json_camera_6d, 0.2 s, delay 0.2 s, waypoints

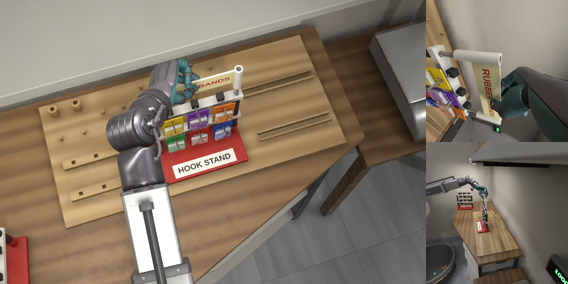R -41 -113 1106, 71 -2 71, -35 -88 33, 0, tips 16 44 121, 22 58 121, 4 58 123, -9 31 78, -18 32 70. Camera 1324, 1 -37 -93
{"arm": {"position": [-0.041, -0.113, 1.106], "rotation": [-0.614, 0.481, 0.626, -0.351, -0.876, 0.330], "gripper": 0.000, "thumb": [0.016, 0.044, 0.121], "index": [0.022, 0.058, 0.121], "middle": [0.004, 0.058, 0.123], "ring": [-0.009, 0.031, 0.078], "little": [-0.018, 0.032, 0.070]}}

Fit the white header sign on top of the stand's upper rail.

{"arm": {"position": [-0.041, -0.101, 1.138], "rotation": [-0.607, 0.484, 0.630, -0.361, -0.874, 0.324], "gripper": 0.000, "thumb": [0.017, 0.055, 0.116], "index": [0.021, 0.052, 0.119], "middle": [0.004, 0.055, 0.122], "ring": [-0.009, 0.031, 0.078], "little": [-0.018, 0.032, 0.071]}}
